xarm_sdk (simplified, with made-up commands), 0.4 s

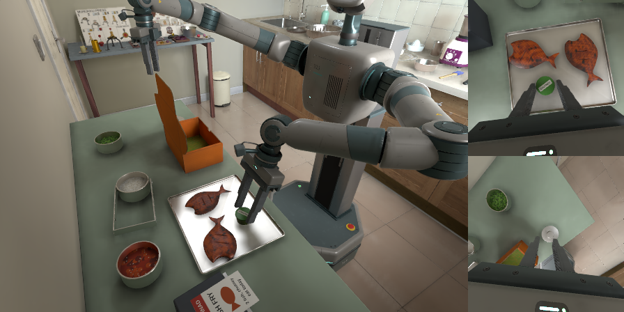R 677 -437 1114, 0 0 -100, -81 -59 0, 34. L 683 235 897, 34 -3 -94, -8 -100 0, 56. Base. Camera 990 654 1477, -44 -67 -60, -84 55 0
right.set_servo_cartesian([676.8, -437.2, 1113.7, -179.9, 0.0, -54.1])
right.set_gripper_position(226)
left.set_servo_cartesian([683.5, 235.5, 897.1, -179.9, -19.8, -4.7])
left.set_gripper_position(369)
base.move(0.0, 0.0, 0.0)

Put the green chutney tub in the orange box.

right.set_servo_cartesian([676.6, -437.2, 1113.9, -180.0, 0.0, -54.1])
left.set_servo_cartesian([683.7, 235.7, 889.2, -179.9, -19.9, -4.8])
left.set_gripper_position(329)
